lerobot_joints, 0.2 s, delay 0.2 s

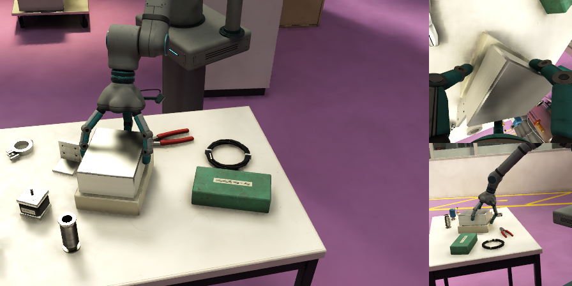R joints -46 24 23 82 2 24 -1, 560 460 86, 30 33 -90, 64 63 44, 143, tips 0 -76 180, 75 34 180, -78 37 180. Camera 1053 1355 935, -53 -57 -62, -77 64 7
{"j1.pos": -45.6, "j2.pos": 24.3, "j3.pos": 23.3, "j4.pos": 82.3, "j5.pos": 2.1, "j6.pos": 23.9, "j7.pos": -1.1, "grip.pos": 78, "thumb_x.pos": 0.0, "thumb_y.pos": -76.4, "thumb_z.pos": 179.9, "index_x.pos": 74.7, "index_y.pos": 33.7, "index_z.pos": 180.0, "middle_x.pos": -78.0, "middle_y.pos": 36.7, "middle_z.pos": 180.1}

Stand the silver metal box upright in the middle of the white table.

{"j1.pos": -45.8, "j2.pos": 23.4, "j3.pos": 24.0, "j4.pos": 83.7, "j5.pos": 1.1, "j6.pos": 21.2, "j7.pos": -0.2, "grip.pos": 70, "thumb_x.pos": 0.0, "thumb_y.pos": -53.2, "thumb_z.pos": 178.7, "index_x.pos": 31.9, "index_y.pos": 19.5, "index_z.pos": 175.9, "middle_x.pos": -35.5, "middle_y.pos": 21.5, "middle_z.pos": 178.1}
